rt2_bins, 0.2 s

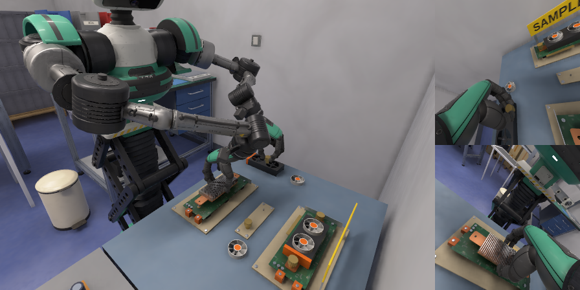R 405 5 54, 0 1 -100, -100 -1 0, 44, tips 15 15 124, 23 74 125, 6 74 126, -10 43 56, -22 42 51. L 454 200 79, 0 0 -100, -91 -41 0, 11, tips 15 -34 124, 24 -59 125, 6 -60 125, -10 -43 56, -22 -41 51. Base. Camera 753 -405 471, -57 67 -47, 76 66 1

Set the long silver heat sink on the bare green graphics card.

0 128 128 128 128 128 128 176 128 125 130 129 129 129 128 128 128 128 128 128 128 128 128 128 128 128 128 128 128 255 128 129 128 128 128 128 128 128 128 128 128 128 128 128 128 128 128 128
